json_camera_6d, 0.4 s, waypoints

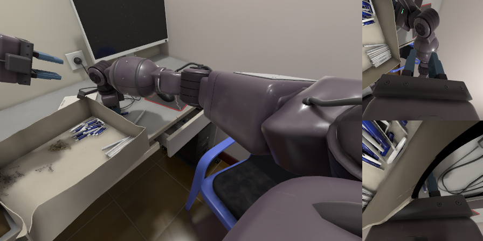R -273 -35 676, 0 75 67, -34 -63 70, 22. L -330 -138 421, 54 -4 84, 32 -91 -25, 30. Camera 443, 0 -75 -67
{"right": {"position": [-0.273, -0.035, 0.676], "rotation": [-0.941, 0.226, -0.251, -0.338, -0.625, 0.703], "gripper": 0.022}, "left": {"position": [-0.330, -0.138, 0.421], "rotation": [-0.777, -0.406, 0.481, 0.319, -0.913, -0.254], "gripper": 0.030}}

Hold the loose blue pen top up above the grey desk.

{"right": {"position": [-0.274, -0.026, 0.683], "rotation": [-0.941, 0.226, -0.251, -0.338, -0.626, 0.703], "gripper": 0.022}, "left": {"position": [-0.330, -0.138, 0.421], "rotation": [-0.777, -0.406, 0.481, 0.320, -0.913, -0.254], "gripper": 0.030}}
